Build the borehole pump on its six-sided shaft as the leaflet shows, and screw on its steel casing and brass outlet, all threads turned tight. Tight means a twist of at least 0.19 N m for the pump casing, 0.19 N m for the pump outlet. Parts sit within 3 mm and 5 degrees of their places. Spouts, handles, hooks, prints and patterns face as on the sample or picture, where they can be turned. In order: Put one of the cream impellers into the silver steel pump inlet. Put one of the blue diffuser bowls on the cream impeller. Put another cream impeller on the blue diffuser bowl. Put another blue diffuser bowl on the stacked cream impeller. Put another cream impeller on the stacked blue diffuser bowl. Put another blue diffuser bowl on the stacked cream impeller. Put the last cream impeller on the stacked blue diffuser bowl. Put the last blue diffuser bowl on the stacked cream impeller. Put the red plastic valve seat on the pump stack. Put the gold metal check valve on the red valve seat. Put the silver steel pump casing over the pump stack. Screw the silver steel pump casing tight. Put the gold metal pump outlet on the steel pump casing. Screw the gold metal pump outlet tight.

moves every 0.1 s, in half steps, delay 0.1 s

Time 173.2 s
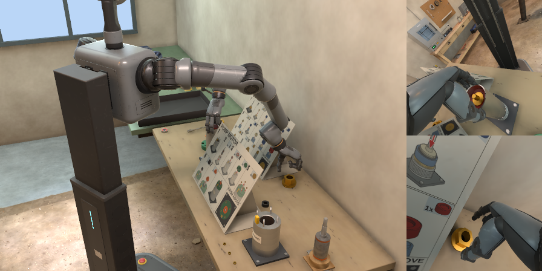C528 R596744630500600500600500497050t517501624i528591625m506544575r487540566e543623589 L510716678500600500527500596058t517491624i527416625m506416624r486457556e438641691

L500498500500490500500t500501500i500498500m500499500
L500500500500470500500t500502500i500498500m500498500e472502528
L500500500500432500500t500502500i500498500m500498500
L498500501498404501500t500507500i501493500m500493500r500502504
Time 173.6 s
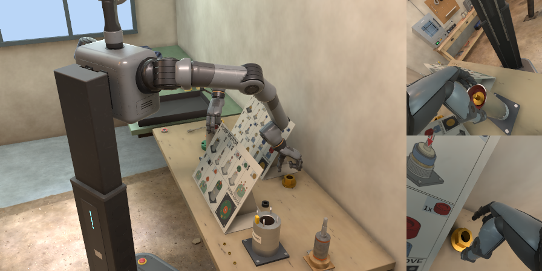C528 R597744630500600500600500497050t517501624i528591625m506544575r487540566e543623589 L510716678500600500516499599062t518493624i527414625m506414625r486457556e435641694

L498498501497394500500t500506500i501495500m500494500r500503506e401510566
L497498500499398498500t499504500m500496500r500502507
L497500497499406498500m500499500r500500506
L499500493499412498500e433522516
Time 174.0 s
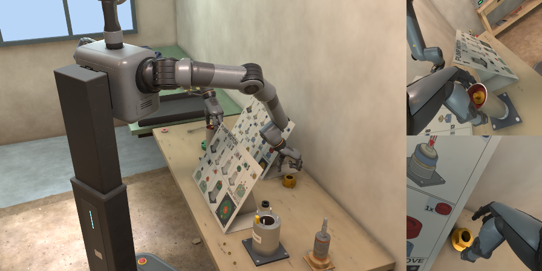C528 R596743630500600500600500497050t517501624i528591625m506544575r487540566e543623589 L510716679499600501437499578074t517499624i528408625m506408625r487460563e411643709

L501500494499416498500r500500503e438548497
L500500497499418498500
L499500498499416498500t500499500
L500500497499406498500
